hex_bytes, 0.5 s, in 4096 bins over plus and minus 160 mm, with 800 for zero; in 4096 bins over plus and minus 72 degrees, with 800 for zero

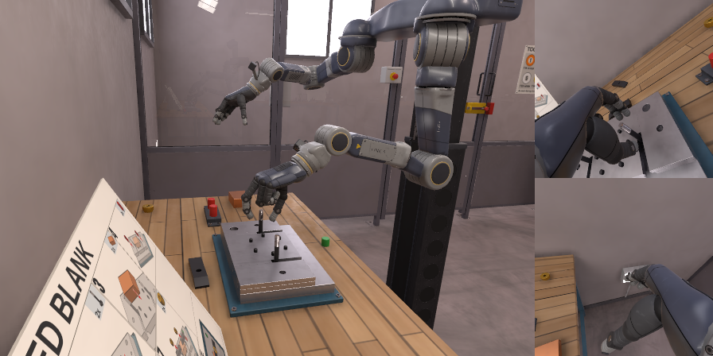R -129 146 1269, -16 90 -41, -93 0 37, 96, tips 15 -12 123, 21 106 124, 4 106 125, -13 107 122, -28 104 102. L -6 298 760, -24 96 -10, 91 26 31, 42, tips 15 -17 125, 24 -73 126, 7 -75 126, -10 -41 63, -22 -39 57. Base. Camera 1212, 1 27 96, 100 -3 0

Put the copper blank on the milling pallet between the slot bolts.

570983AB88079347E7000800800800800800800800800800800800800800800800C5580564B78E8887E53877F684680380078980080179F7F4801810824800800800800800800
